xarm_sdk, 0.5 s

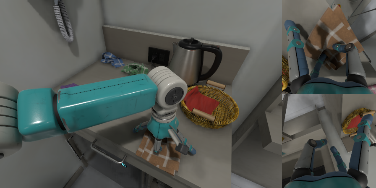R 334 -315 318, 58 -1 -81, 79 24 56, 16, tips 0 -15 123, 91 0 113, 0 14 123, -96 0 108. L 383 1 143, -1 -7 -100, -98 21 0, 28, tips 0 21 122, 92 0 113, 0 -20 122, -93 0 111. Base. Head 13 41. Camera 158 18 531, 73 16 -66, 22 -98 0
right.set_servo_cartesian([333.7, -315.5, 317.8, 145.2, 8.3, 100.9])
right.set_gripper_position(108)
right.move_thumb(0.0, -14.9, 123.5)
right.move_index(91.1, 0.0, 113.0)
right.move_middle(0.0, 14.5, 122.8)
right.move_ring(-96.3, 0.0, 108.5)
left.set_servo_cartesian([382.5, 1.1, 143.2, -179.9, -4.4, -102.1])
left.set_gripper_position(188)
left.move_thumb(0.0, 21.4, 122.2)
left.move_index(91.6, 0.0, 112.6)
left.move_middle(0.0, -20.0, 122.2)
left.move_ring(-93.3, 0.0, 110.6)
base.move(0.0, 0.0, 0.0)
head.move(12.5, 41.3)

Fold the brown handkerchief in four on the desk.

right.set_servo_cartesian([333.8, -315.5, 317.8, 145.2, 8.3, 100.9])
right.set_gripper_position(111)
right.move_thumb(0.0, -15.5, 123.1)
right.move_index(94.7, 0.0, 109.4)
right.move_middle(0.0, 15.1, 122.9)
right.move_ring(-96.7, 0.0, 108.3)
left.set_servo_cartesian([359.2, -35.5, 143.1, -179.7, -5.2, -103.6])
left.set_gripper_position(202)
left.move_thumb(0.0, 22.5, 122.7)
left.move_index(94.9, 0.0, 109.7)
left.move_middle(0.0, -21.1, 122.7)
left.move_ring(-94.5, 0.0, 110.4)
base.move(-0.1, 0.0, 0.0)
head.move(12.6, 41.4)
